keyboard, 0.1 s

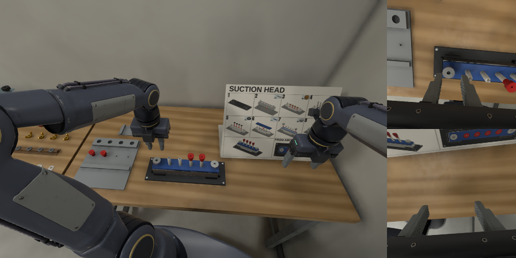R 338 491 294, 0 100 0, 100 0 -6, 79. L -131 498 370, 0 100 0, 100 0 -7, 32. Base. Camera 632, 0 74 67, 100 0 0

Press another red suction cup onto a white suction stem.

L> a22 f8 w4
